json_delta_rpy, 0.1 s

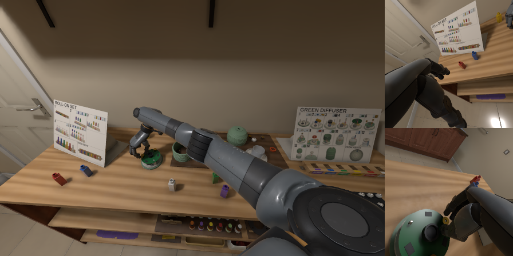R 668 6 65, 0 1 -100, -17 99 1, 19, tips 17 29 124, 25 65 124, 6 65 124, -13 41 67. L 427 427 292, -1 1 -100, -100 0 1, 96, tips 17 13 122, 29 -106 123, 6 -107 125, -18 -107 121. Base. Head -25 38. Camera 128 -38 611, 71 -33 -62, -43 -90 0

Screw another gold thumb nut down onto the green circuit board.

{"right": {"position": {"x": -0.2, "y": 0.7, "z": -2.0}}}
